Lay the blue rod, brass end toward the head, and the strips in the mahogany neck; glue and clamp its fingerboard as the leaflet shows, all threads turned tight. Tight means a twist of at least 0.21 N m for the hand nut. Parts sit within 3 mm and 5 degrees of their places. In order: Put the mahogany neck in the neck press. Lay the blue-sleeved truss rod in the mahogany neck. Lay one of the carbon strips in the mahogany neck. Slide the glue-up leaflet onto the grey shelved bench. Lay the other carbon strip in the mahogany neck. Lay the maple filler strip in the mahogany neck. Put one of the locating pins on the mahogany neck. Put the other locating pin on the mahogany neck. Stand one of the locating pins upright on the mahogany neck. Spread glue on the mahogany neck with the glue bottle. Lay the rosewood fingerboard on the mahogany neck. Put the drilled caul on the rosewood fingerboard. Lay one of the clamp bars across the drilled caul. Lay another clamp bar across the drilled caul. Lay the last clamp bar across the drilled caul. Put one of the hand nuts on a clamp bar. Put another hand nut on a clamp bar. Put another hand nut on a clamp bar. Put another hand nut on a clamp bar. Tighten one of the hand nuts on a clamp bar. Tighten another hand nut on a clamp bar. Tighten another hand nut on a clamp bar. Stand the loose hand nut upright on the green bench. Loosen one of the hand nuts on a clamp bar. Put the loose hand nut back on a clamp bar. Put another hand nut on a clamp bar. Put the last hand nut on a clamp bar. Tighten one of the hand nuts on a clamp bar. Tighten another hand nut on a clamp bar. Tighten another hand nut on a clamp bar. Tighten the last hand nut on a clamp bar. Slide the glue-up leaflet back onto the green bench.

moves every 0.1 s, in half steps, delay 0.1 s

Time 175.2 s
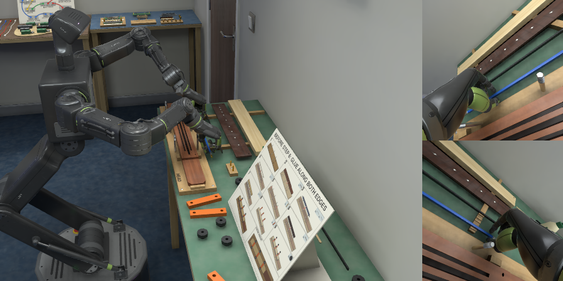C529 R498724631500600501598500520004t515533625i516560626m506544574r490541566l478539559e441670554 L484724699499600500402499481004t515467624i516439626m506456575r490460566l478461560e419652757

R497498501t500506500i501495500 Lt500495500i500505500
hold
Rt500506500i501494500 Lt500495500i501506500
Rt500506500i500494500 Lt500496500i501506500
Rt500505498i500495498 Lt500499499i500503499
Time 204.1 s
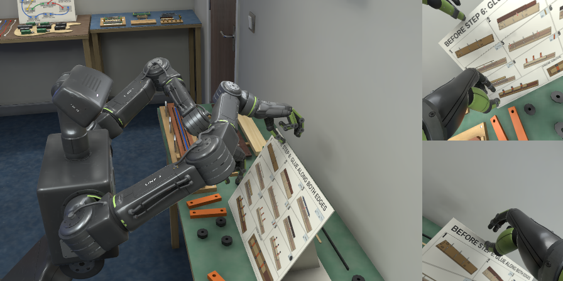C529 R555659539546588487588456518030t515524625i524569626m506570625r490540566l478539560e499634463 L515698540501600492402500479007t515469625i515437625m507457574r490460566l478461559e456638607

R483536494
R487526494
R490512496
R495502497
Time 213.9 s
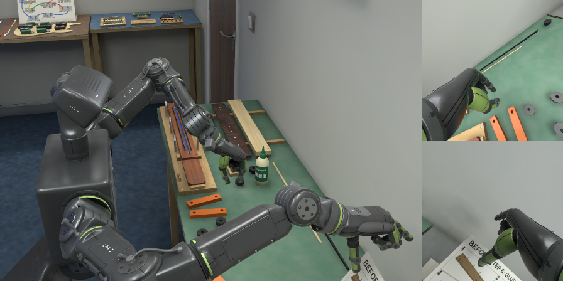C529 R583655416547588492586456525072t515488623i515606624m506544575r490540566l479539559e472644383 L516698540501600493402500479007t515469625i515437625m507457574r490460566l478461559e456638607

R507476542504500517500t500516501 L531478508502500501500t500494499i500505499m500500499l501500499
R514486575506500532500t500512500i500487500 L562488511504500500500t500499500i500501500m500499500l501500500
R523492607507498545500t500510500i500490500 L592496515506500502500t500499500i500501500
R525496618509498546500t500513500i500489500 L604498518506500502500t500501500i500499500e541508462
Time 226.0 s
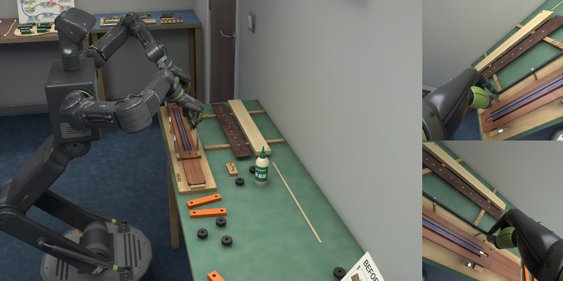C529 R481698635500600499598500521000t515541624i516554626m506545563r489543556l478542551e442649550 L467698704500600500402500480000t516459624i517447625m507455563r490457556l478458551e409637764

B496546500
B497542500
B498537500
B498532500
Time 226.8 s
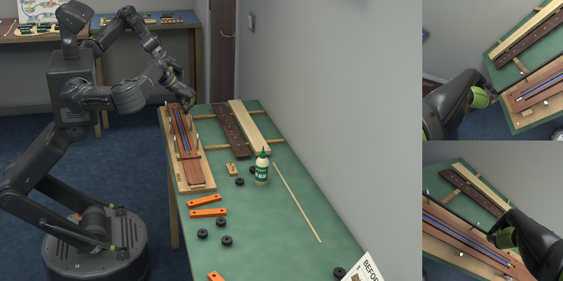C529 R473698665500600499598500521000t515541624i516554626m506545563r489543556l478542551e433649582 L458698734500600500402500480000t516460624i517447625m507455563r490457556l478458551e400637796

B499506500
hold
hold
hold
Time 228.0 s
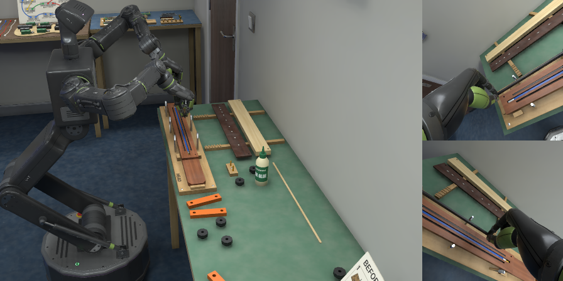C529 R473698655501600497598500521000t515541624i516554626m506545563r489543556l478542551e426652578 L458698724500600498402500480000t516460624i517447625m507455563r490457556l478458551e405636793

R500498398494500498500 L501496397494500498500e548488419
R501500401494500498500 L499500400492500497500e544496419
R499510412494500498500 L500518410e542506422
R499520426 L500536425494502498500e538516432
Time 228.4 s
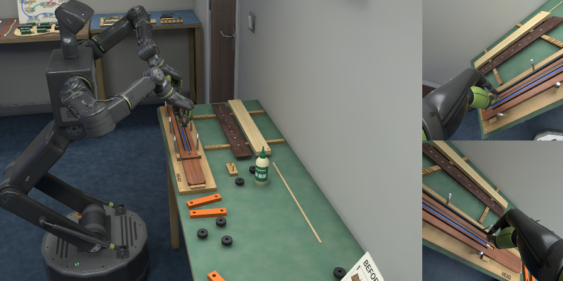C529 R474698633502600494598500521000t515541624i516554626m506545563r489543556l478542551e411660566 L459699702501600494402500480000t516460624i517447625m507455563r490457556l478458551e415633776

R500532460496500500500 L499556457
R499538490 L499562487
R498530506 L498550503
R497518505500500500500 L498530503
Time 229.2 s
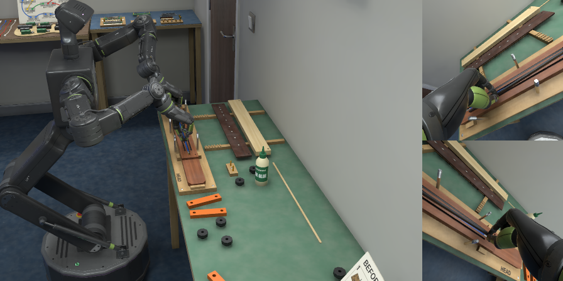C529 R474708625502600492598500521000t515541624i516554626m506545563r489543556l478542551e403666562 L459714694501600492402500481000t516460624i517447625m507455563r490457556l478458551e423641765

hold
R499502502 L499500502
R497506501 L500504500
R497506501 L498506499
hold
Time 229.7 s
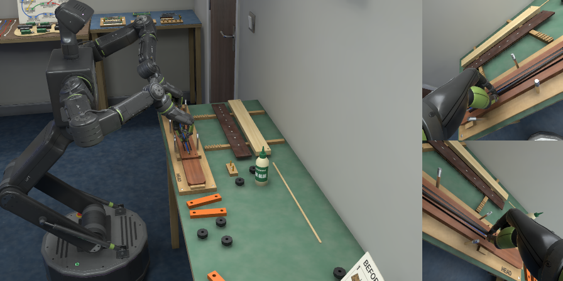C529 R474709625502600492598500521000t515541624i516554626m506545563r489543556l478542551e403666562 L459715694501600492402500481000t516460624i517447625m507455563r490457556l478458551e423641765

R498500503 L499500502
hold
L499500502
R498498503 L499500502
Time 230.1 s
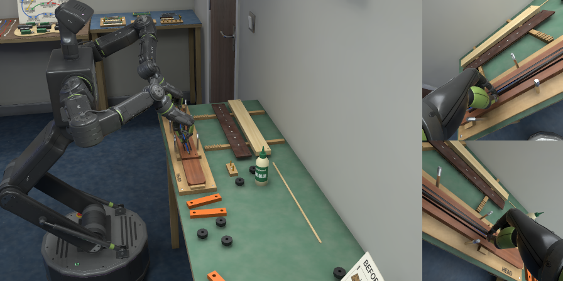C529 R474709625502600492598500521000t515541624i516554626m506545563r489543556l478542551e403666562 L459715694501600492402500481000t516460624i517447625m507455563r490457556l478458551e424641765

R498500503 L499502502
L498502503t503480492i504521490
hold
R496498502
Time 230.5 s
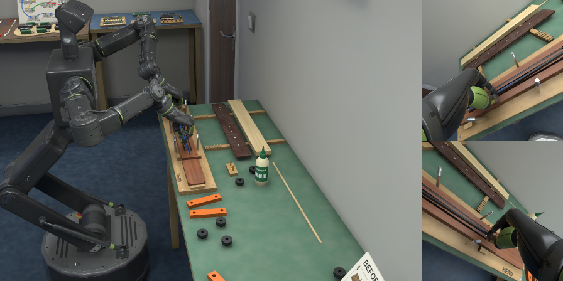C529 R474710625502600492598500521000t515541624i516554626m506545563r489543556l478542551e403666562 L460716694501600492402499481000t516460624i516447625m507455563r490457556l478458551e424642765

hold
hold
R498498506 L497498505
R497498508 L496500507t502484494i503516493
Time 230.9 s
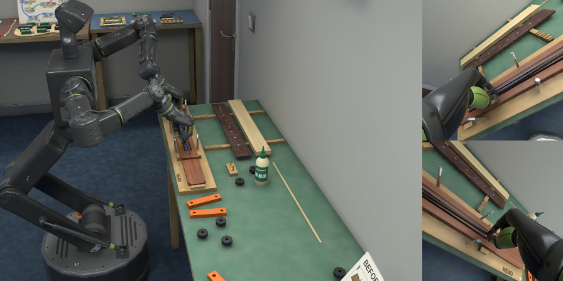C529 R474710625502600492598500521000t515541624i516554626m506545563r489543556l478542551e403666562 L459715694501600492402500481000t516460624i516447625m507455563r490457556l478458551e424642766

R497498508 Lt501495498i501506498
L498498503t500501500i500499500
Lt500503500i499497500
L497498501t500505500i499495500
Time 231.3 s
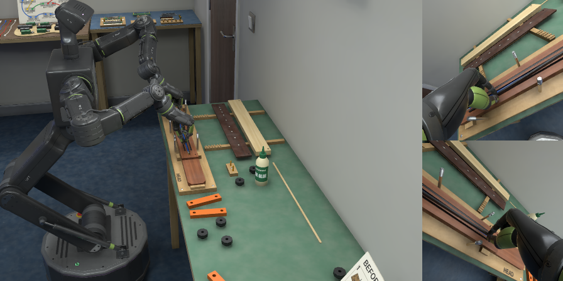C529 R474710626502600492598500521000t515541624i516554626m506545563r489543556l478542551e404666562 L459716695501600492402500481000t515462625i516445625m507455563r490457556l478458551e423642766

Lt500508500i499492500m500502503r500501502l500502504
Lt500506500i499494500m500501504r500502506l500501503
Lt500503500m500501507r500501504l501502506
R497498501 Lm500500504l500501503
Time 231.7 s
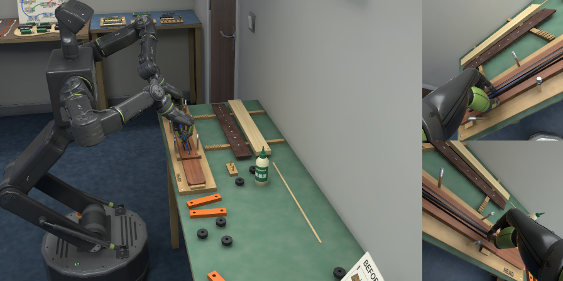C529 R474710626502600492598500521000t515541624i516554626m506545563r489543556l478542551e404666562 L459716695501600492402500481007t515469625i515438625m507456566r490459560l478459554e423642766

R497504501503500499500 L497494501r500500502l500500503
R497512501504500500500 L497490501m499500502l500500502
R497518501504500500500 L499488502r500500502
R497518501504500500500 L498488503m500500502r500500502
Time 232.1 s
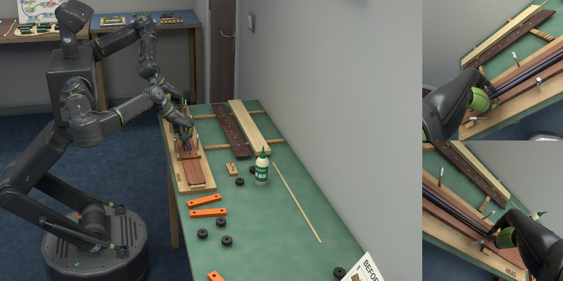C529 R474712626501600494598500521000t515541624i516554626m506545563r489543556l478542551e403667562 L459715695501600492402500481007t515469625i515437625m506456570r490459563l478460558e423642766

R497518501506500502500 L498488503m500500502r500500502l501500501
R497514501t502516494i503482493 L496488502m500500502
R497508501503500499500t501505498i501494498 Lm500500502r500501502l500500501
Rt500499500i500501500 L499496502m500500502
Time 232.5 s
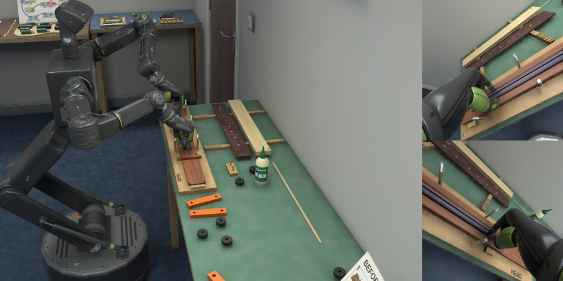C529 R474716626501600498598500521000t515541624i516555626m506545563r489543556l478542551e401668561 L459713695501600492402500481007t515469625i515437625m506457573r490459565l479461559e423641767

Rt500497500i500503500 Le498492492
Rt500495500i499504500
Rt500491500i499508499m500499505r500498504l501498503
Ri499506499m500499504r500499504l500499503
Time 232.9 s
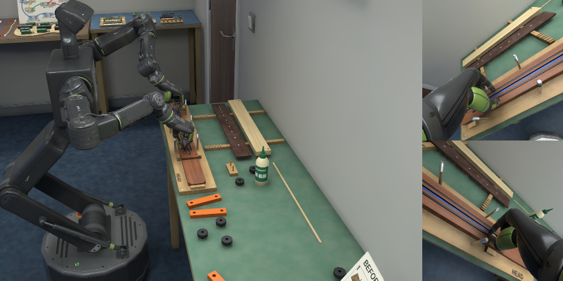C529 R474716626501600498598499521000t515537624i516558626m506545563r489543556l478542551e401668561 L459713695501600492402500481007t515469625i515437625m506457574r490460566l478461559e422639766

Rt500496500i500503500m500499507r500498507l501498505
Rm500500504
Rm500501504r500500504l500500502
Rm500500502r500500502l500500502
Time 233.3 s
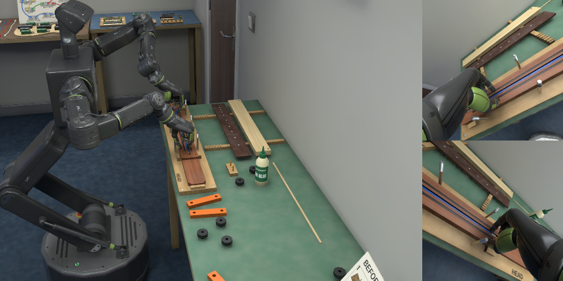C529 R474716626501600498598499521007t515531624i516563626m506544570r490540563l479539556e401668561 L459713695501600492402500481007t515469625i515437625m506457574r490460566l478461559e422639766

Ri500499499m500500502r500500502l501499502
Rm500500502l501499503
Rm500500502r500500501
hold
Rm500500501
L498498503
hold
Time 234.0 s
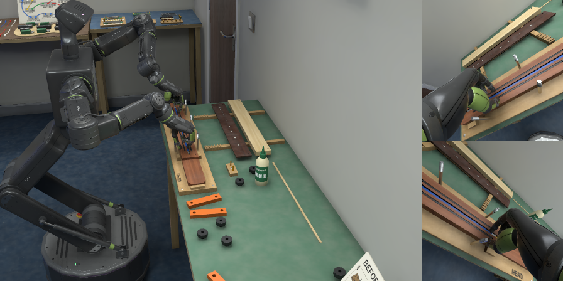C529 R474716626501600498598499521007t515531624i516562625m507544574r490540566l479539560e401668561 L459713695501600492402500481007t515469625i515437625m506457574r490460566l478461559e422639766

hold
hold
R499488502 L496484502
R499476502 L497468501
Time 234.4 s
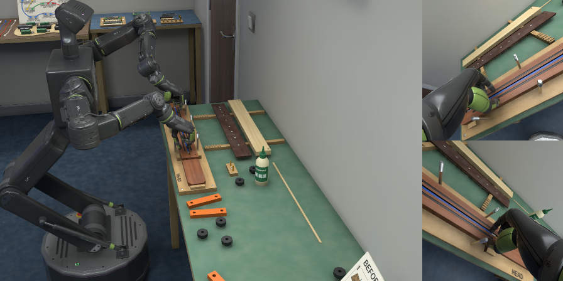C529 R474716626501600498598499521007t515531624i516562625m507544574r490540566l479539560e401668561 L459713695501600492402499481007t515469625i515437625m506457574r490460566l478461559e422639767

R497458501 L497446501
R497446501 L499432502
R497454501 L498442503
R498470503 L499460502
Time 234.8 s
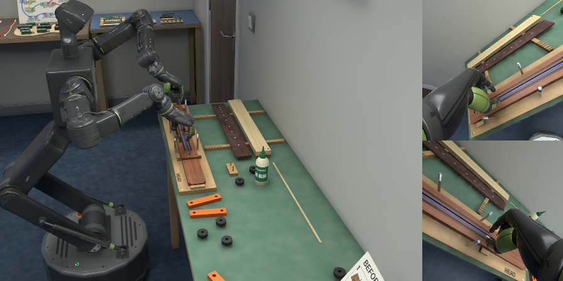C529 R474707626501600498598499521007t515531624i516562625m507544574r490540566l479539560e401667561 L459701695501600492402500481007t515469625i515437625m506457574r490460566l478461559e420635768

R499484502 L499480502
hold
hold
hold
B500499500
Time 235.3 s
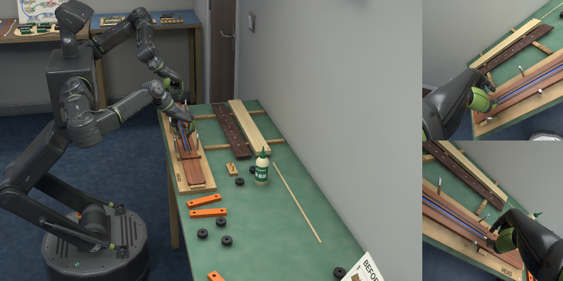C529 R474705626501600498598499521007t515531624i516562625m507544574r490540566l479539560e402666561 L459698695501600492402500481007t515469625i515437625m506457574r490460566l478461559e418633769

B500496500
R497498501 L497498501 B501491500
B502485500
B502480500
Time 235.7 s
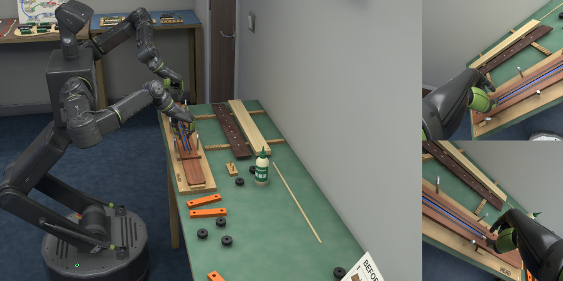C529 R474705624501600498598499521007t515531624i516562625m507544574r490540566l479539560e402667560 L460698693501600492402500481007t515469625i515437625m506457574r490460566l478461559e419633767

B502475500
B502471499
B503467499
B503463499
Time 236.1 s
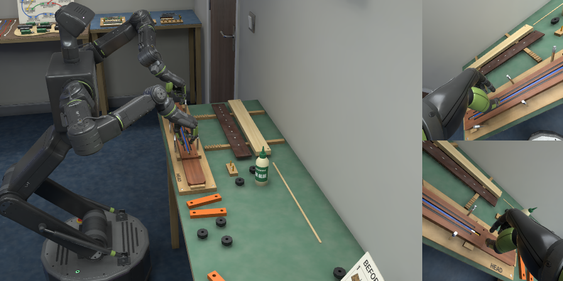C529 R478705612501600498598499521007t515531624i516562625m507544574r490540566l479539560e405667550 L463698682501600492402500481007t515469625i515437625m506457574r490460566l478461559e422633757

B504458500
B504454500
B504451499
B504448499
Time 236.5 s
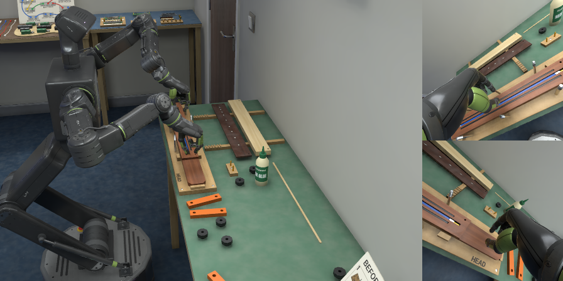C529 R483705594501600498598499521007t515531624i516562625m507544574r490540566l479539560e410667533 L469698664501600492402500481007t515469625i515437625m506457574r490460566l478461559e427633740

B505445499
B506443500
B506441499
B505439499
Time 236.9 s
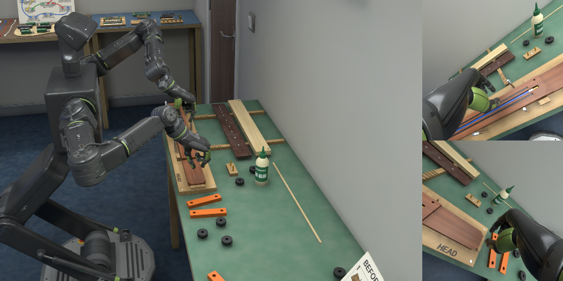C529 R490705571501600498598499520007t515531624i516562625m507544574r490540566l479539560e416667510 L475698640501600492402500481007t515469625i515437625m506457574r490460566l478461559e434633717

B505438499
B505437499
B506436499
B506436500
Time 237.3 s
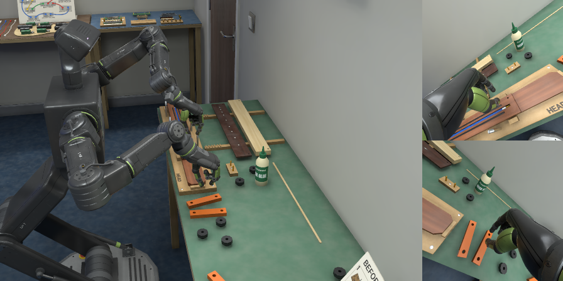C529 R497705544501600498598499520007t515531624i516562625m507544574r490540566l479539560e423667484 L483698614501600492402500482007t515469625i515437625m506457574r490460566l478461559e442633691

B506436500
B505437499
B505438499
B505440499
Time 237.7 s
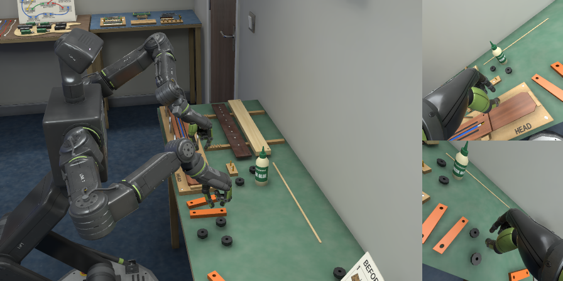C529 R505705517501600498598499520007t515531624i516562625m507544574r490540566l479539560e431667457 L491698587501600492402499482007t515469625i515437625m506457574r490460566l478461559e450633664

B505442499
B505444499
B505446500
B505449500
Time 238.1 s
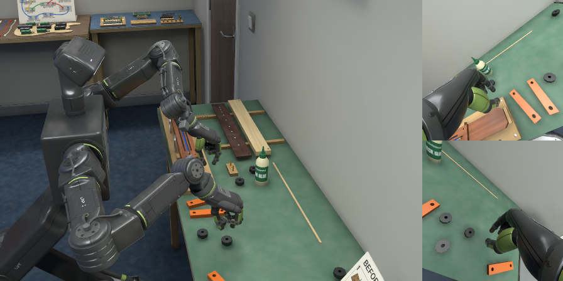C529 R512705493501600498598499520007t515531624i516562625m507544574r490540566l479539560e438666432 L498698563501600492402500482007t515469625i515437625m506457574r490460566l478461559e457633640

B504452499
B504456499
B504460499
B503464500
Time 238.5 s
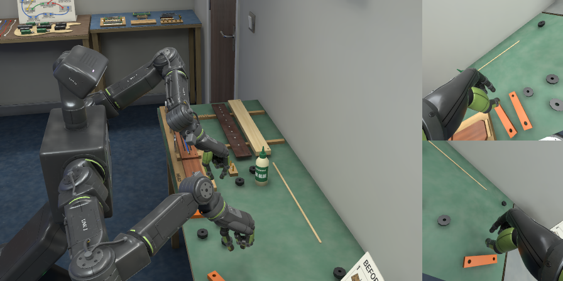C529 R517705473501600498598499519007t515531624i516562625m507544574r490540566l479539560e444666412 L504698543501600492402500482007t515469625i515437625m506457574r490460566l478461559e463633619

B503468500
B502472500
B502477499
B502482499
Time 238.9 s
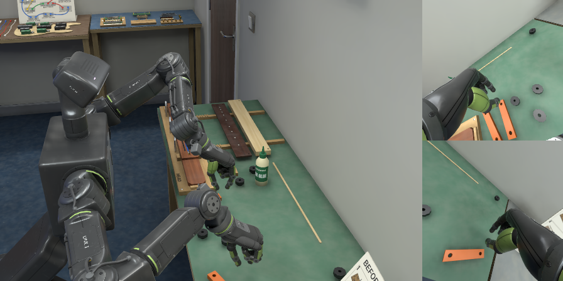C529 R521705460501600498598499519007t515531624i516562625m507544574r490540566l479539560e448666398 L507698530501600492402500482007t515469625i515437625m506457574r490460566l478461559e467633606

B501487500
B500492500
hold
hold
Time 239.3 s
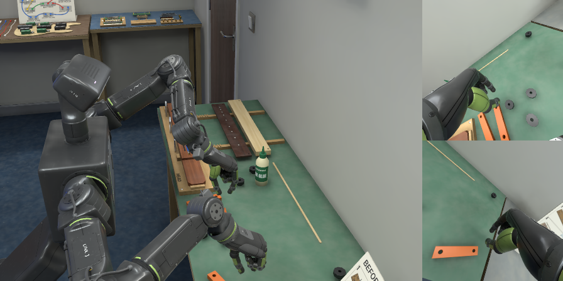C529 R522705455501600498598499519007t515531624i516562625m507544574r490540566l479539560e449666392 L509698525501600492402500483007t515469625i515437625m506457574r490460566l478461559e469633600

hold
hold
hold
hold
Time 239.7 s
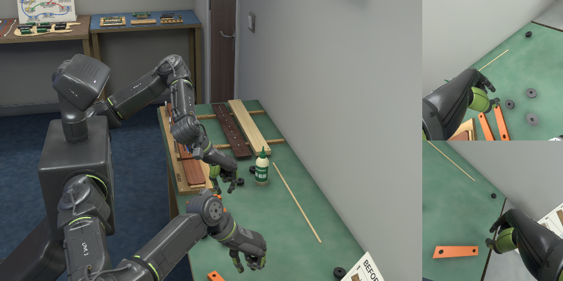C529 R522705456501600498598499519007t515531624i516562625m507544574r490540566l479539560e449666392 L509698526501600492402500483007t515469625i515437625m506457574r490460566l478461559e469633599

Lt500504501i500494502
Lt499517502i499480502
R498496503 Lt500531501i499468500
Lt500535498i500468497
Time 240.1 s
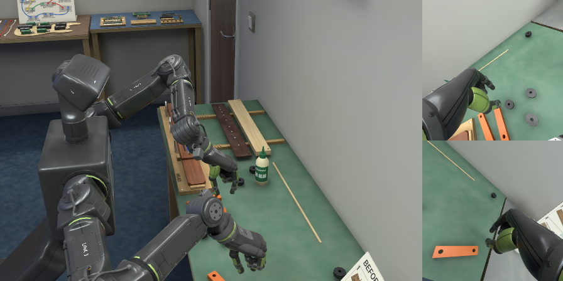C529 R522705455501600498598499519007t515531624i516562625m507544574r490540566l479539560e449667392 L509698525501600492402500483024t515479626i515424628m506457574r490460566l478461559e469633599

Lt501527496i501478496
Li501488497
hold
Li500498500
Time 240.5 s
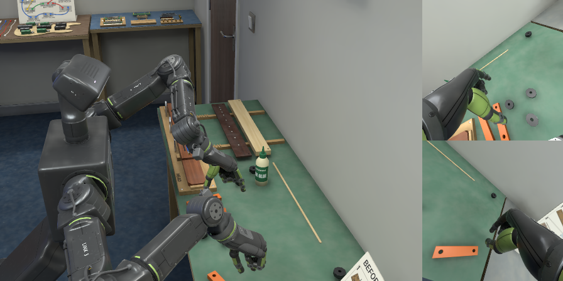C529 R522705455501600498598499519007t515531624i516562625m507544574r490540566l479539560e449666392 L509698525501600492402500483070t515511623i515395624m506457574r490460566l478461559e469633599

hold
Rt500499500i499503501
Rt500490502i499513503
Rt500475502i499525502
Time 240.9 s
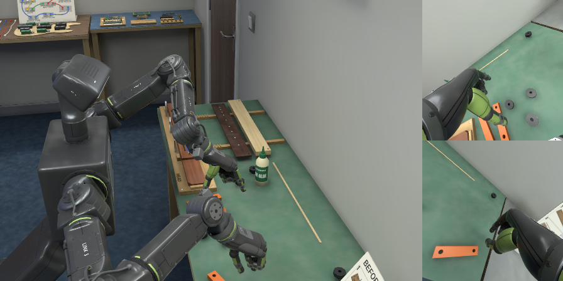C529 R522705455501600498598499519008t515531624i515564626m507544574r490540566l479539560e449666392 L509698525501600492402500483071t515512623i515396624m506457574r490460566l478461559e469633599

Rt500467500i499535498
Rt500468497i500528497
Rt500479496i501518496
hold
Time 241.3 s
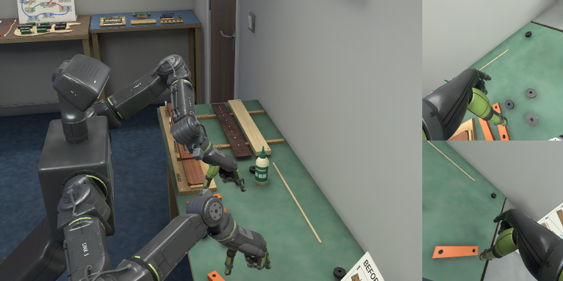C529 R522705455501600498598499519063t515494625i514601625m507544574r490540566l479539560e449666392 L509698525501600492402500483071t515512623i515396624m506457574r490460566l478461559e469633599

hold
Ri500501500
hold
hold
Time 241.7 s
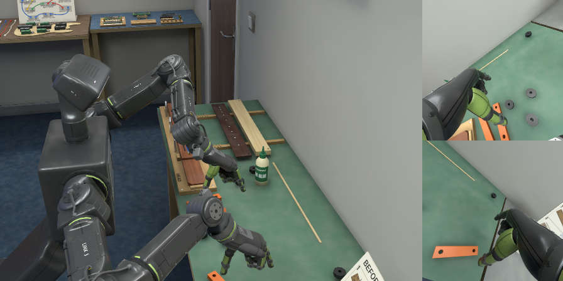C529 R522705455501600498598499519072t515488623i515606623m507544574r490540566l479539560e449666392 L509698525501600492402500483071t515512623i515396624m506457574r490460566l478461559e469633599

R498488503t500513502i500488502 L498486503t500487502i500507501
R503478507t500517500 L505476508t500483499i500512501
R523478524t500516496i500487499 L527480522503500499500t500484496i500512501
R547486546t500512489i500489491 L551490539504500500500t500488489i500507498
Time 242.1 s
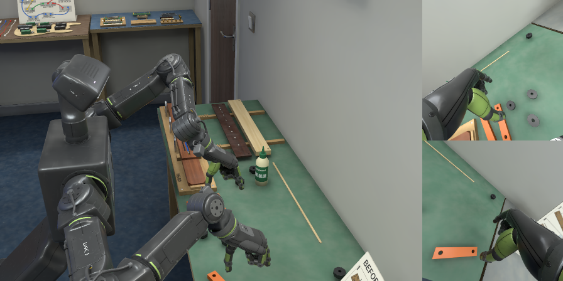C529 R523702456501600498598499519052t515502624i515594626m507544574r490540566l479539560e450666393 L510695526501600492401500483052t516498623i515407627m506457574r490460566l478461559e468632600

R570494565502498501500t501511485i500487485 L576496555506500502500t500489485i500508489
R584498577t501511488i501489485 L592498568506498502500t501488487i501511483e502518520
R588498582503500499500t501513493i501490491 L599498572506498502500t501487493i501510485e503518514
R588498582t501510497i501490497 L599498572504500500500i501509492e508524510
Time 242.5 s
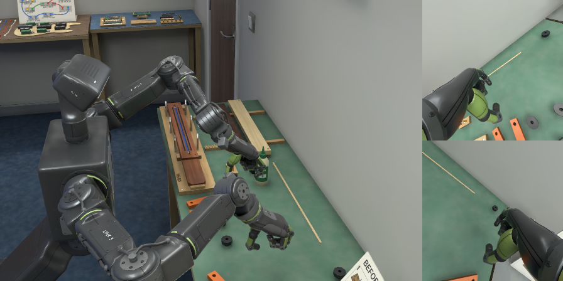C529 R539701471500600499598500520029t516517608i516577609m507544574r490540566l479539560e467659402 L527694539500600497402499482029t516482608i516420612m506457574r490460566l478461559e468635604

R588496582t501512498i501489499 L597496571506500499500t501489499i501510497e511528505
R588496582501500498500t500500499i500499499 L597496571i501512499e514528497
R588496582t500501499i500497498m500500498r500500498l500501498 L597500571501498498500t500495500i500505500e518532490
R589500580501498498500t501501500i501495500m500499500r500500501l500501500 L596510570t500498500i500505500e522538483
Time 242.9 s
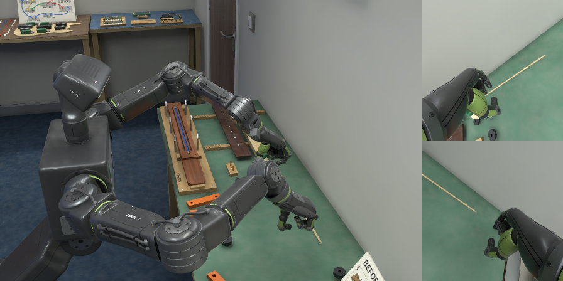C529 R558701489499600500598500520015t517526606i517569607m507544574r490540566l479539560e485655420 L549694554499600499402499482011t517471606i517433608m506457574r490460566l478461559e470641605

R589508580t501502501i501496501r500500501 L584532562t499506500i500501500e524546480
R581522575t500503500i500497501m500500501l500500501 L566558549t500502499i501506498m500500498r500500498l501500499e522552481
R559550556t500501500i500499500 L540580530t500499500i500501500m499500500r499500500l501500500
R537574535t500504498i500495498m500500499r500500498l501500499 L520592513t501496499i501504499m500500499r500500499l500500499
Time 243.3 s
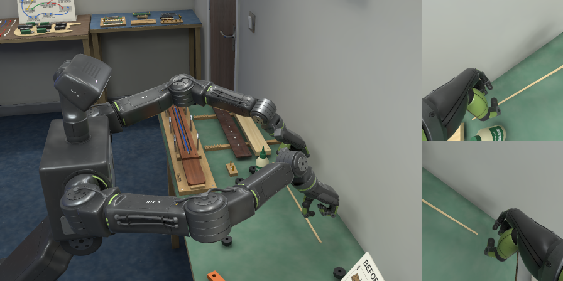C529 R576705506499600501598500521010t517528606i518564608m507543574r490540566l478540560e497656442 L566704566498600499402498481011t517472606i518437607m506457573r490460565l479461559e475650602

R518582513t500502500i500499500m500500501r501500500l501500500 L504590500t501498500i500500501m500500501r500500501l500500501
R503574502t500502499i500497499m499500500r500500499 L498578499t500498499i500503499l500501500
R499556497t500499501i500501501m500500501r500500501 L496554500t500501501i500499501l500500501
R498534499t500500501 L496532500t500500501
